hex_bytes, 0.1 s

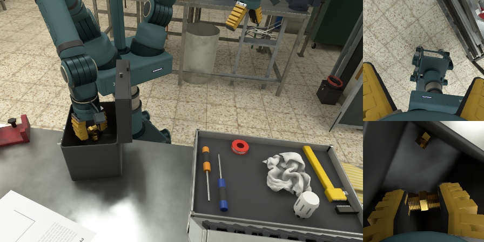R -226 523 556, 0 100 0, -67 0 -74, 35. L 225 290 843, 0 100 0, -77 0 -64, 87. Camera 1537, 5 64 76, 100 -7 0

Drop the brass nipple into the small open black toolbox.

7F07EC89E80080080072F800800800800800800009
